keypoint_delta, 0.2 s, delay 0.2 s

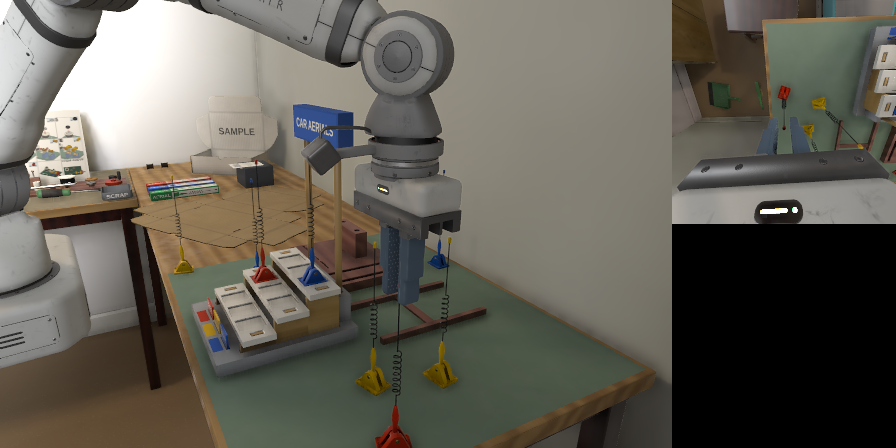R 63 220 437, 0 100 0, -49 0 87, 17. Base. Camera 431, 0 33 95, 100 1 0

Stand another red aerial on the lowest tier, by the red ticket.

R500500500492500515508500485 B500500500
